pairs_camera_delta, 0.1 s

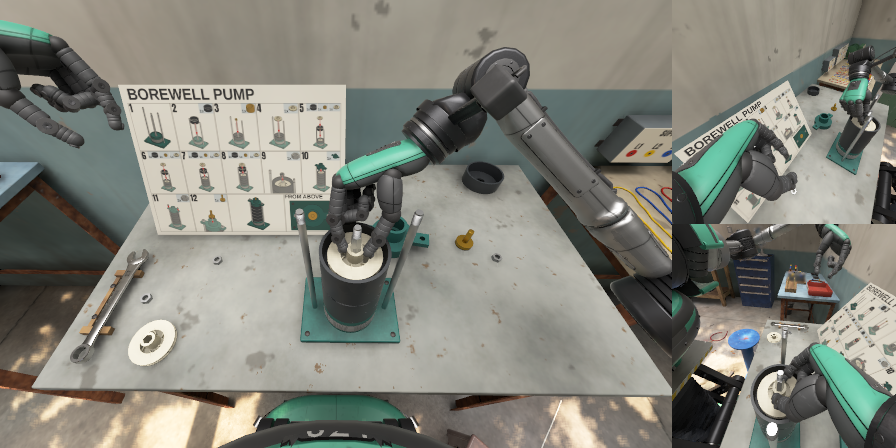R 24 26 326, -13 94 32, -98 -18 13, 8, tips 15 30 124, 16 61 125, 7 45 63, -10 43 56, -22 42 51. L -287 -114 304, 45 78 45, -58 63 -52, 16, tips 15 -25 124, 15 -70 126, 6 -43 73, -10 -40 66, -21 -39 59. Base. Head 0 45. Camera 474, 0 -63 -78

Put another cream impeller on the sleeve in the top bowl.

R: position x=+0 y=+0 z=+0 grip=+1 thumb thumb_x=+0 thumb_y=+0 thumb_z=+0 index index_x=+0 index_y=+0 index_z=+0 middle middle_x=+0 middle_y=+0 middle_z=+0 ring ring_x=+0 ring_y=-1 ring_z=+0 little little_x=+1 little_y=+0 little_z=+0 | L: thumb thumb_x=+0 thumb_y=+0 thumb_z=+0 index index_x=+0 index_y=+0 index_z=+0 middle middle_x=+0 middle_y=+0 middle_z=+0 ring ring_x=+0 ring_y=+0 ring_z=+0 little little_x=+0 little_y=-1 little_z=-1 | base forward=+0 left=+0 turn_left=+0.0 | head pan=-0.1 tilt=-0.1
